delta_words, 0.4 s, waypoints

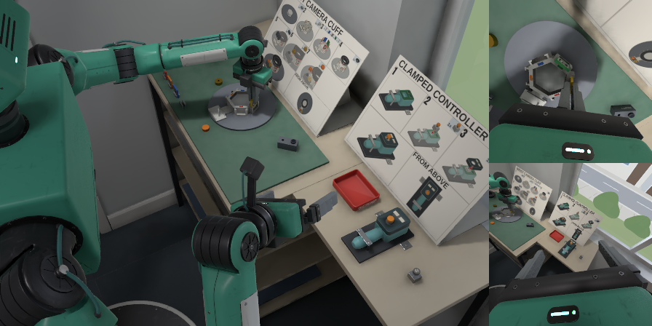R 60 709 524, 54 48 69, 83 -42 -36, 110. L -20 1096 1204, 1 100 0, 83 0 -56, 4. Base. Camera 2023, -3 76 65, 100 4 0

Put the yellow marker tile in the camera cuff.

R right 0 L down 10 close 4 B500500500
